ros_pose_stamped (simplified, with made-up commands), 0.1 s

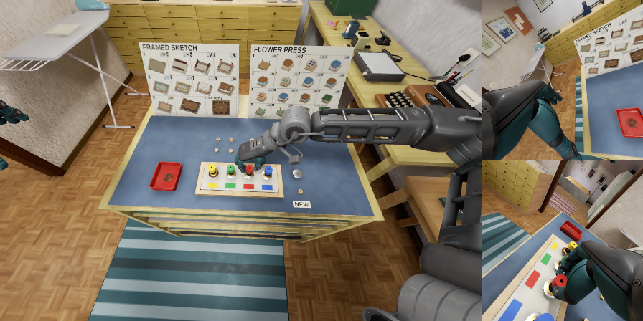R 461 -166 945, 0 1 -100, 42 91 1, 19, tips 17 28 124, 24 62 126, 6 62 125, -10 43 56. L 561 272 1213, 0 0 -100, -100 0 0, 96, tips 15 12 123, 21 -106 124, 4 -106 125, -13 -107 122. Base. Head -24 58. Camera 223 -28 1431, 49 -22 -85, -41 -91 0
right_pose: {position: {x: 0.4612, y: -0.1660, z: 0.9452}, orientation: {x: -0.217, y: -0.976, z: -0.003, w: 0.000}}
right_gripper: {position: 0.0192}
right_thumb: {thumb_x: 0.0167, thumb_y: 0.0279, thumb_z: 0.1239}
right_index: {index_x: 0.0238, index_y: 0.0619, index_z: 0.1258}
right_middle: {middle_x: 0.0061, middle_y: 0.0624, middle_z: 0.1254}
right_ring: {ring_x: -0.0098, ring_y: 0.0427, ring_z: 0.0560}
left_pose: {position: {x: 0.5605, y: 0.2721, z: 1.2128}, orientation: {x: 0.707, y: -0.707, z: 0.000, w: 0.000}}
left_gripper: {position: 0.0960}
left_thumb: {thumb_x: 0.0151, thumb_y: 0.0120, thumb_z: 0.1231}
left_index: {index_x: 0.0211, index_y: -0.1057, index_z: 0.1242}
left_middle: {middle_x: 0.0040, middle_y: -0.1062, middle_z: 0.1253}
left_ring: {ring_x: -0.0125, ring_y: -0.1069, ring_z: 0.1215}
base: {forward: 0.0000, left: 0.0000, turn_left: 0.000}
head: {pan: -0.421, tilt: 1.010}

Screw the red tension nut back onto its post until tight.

right_pose: {position: {x: 0.4610, y: -0.1666, z: 0.9450}, orientation: {x: -0.176, y: -0.984, z: -0.003, w: 0.001}}
right_gripper: {position: 0.0208}
right_thumb: {thumb_x: 0.0167, thumb_y: 0.0258, thumb_z: 0.1239}
right_index: {index_x: 0.0238, index_y: 0.0638, index_z: 0.1258}
right_middle: {middle_x: 0.0062, middle_y: 0.0644, middle_z: 0.1253}
right_ring: {ring_x: -0.0098, ring_y: 0.0428, ring_z: 0.0559}
left_pose: {position: {x: 0.5604, y: 0.2719, z: 1.2126}, orientation: {x: 0.707, y: -0.707, z: 0.000, w: 0.001}}
base: {forward: -0.0001, left: 0.0001, turn_left: 0.000}
